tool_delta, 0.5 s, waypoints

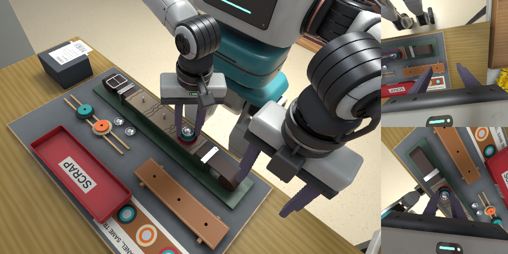R 29 498 369, 0 100 0, -100 0 -7, 35. L 156 400 173, 0 100 0, 74 0 -67, 78. Base. Camera 602, 6 79 60, 100 -7 0

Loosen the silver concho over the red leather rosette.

R500499499500500627500 L500500500499500499500 B500500500
